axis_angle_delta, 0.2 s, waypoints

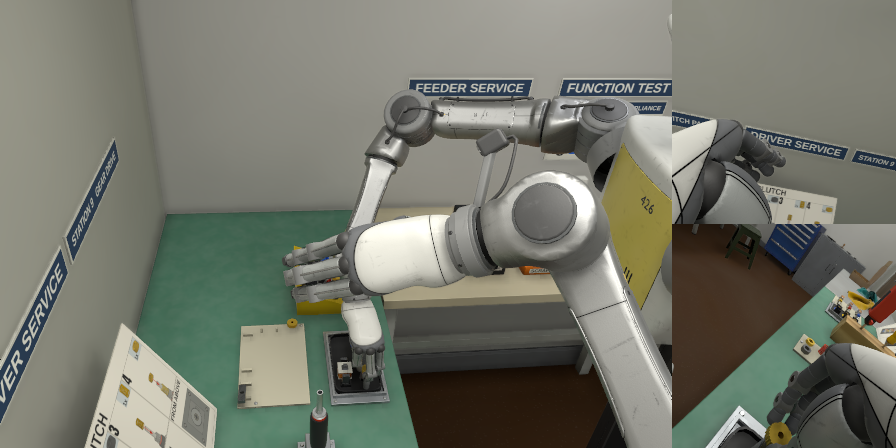R 517 -41 873, -1 3 -100, -24 97 3, 15, tips 16 35 134, 26 66 135, 7 67 135, -11 46 60. L 586 265 1394, 34 -66 -67, -90 -43 -3, 104, tips 9 10 133, 25 -112 135, 7 -113 135, -11 -113 131. Camera 600 762 1776, 0 -83 -56, -100 -2 4

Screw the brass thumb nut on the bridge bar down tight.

right position: -0.1 0.0 -0.1; rotation: 0.01 -0.01 -1.00 27.5; gripper: 0.0; thumb: 0.1 1.4 -0.5; index: -0.2 -0.7 -0.2; middle: -0.1 -0.6 -0.2; ring: 0.0 0.1 0.0
left position: 0.0 0.0 0.0; rotation: 0.82 -0.48 0.32 0.1
